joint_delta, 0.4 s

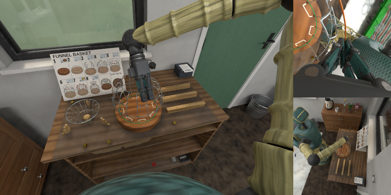R joints 132 28 54 113 -30 -91 134, 506 -75 1091, -60 -15 -79, -76 -23 61, 4. Torso joints 607. Base. Head -9 44. Camera 131 -14 1459, 71 -11 -70, -16 -99 0

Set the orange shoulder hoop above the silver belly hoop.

R520512497531463553508499 B500500500
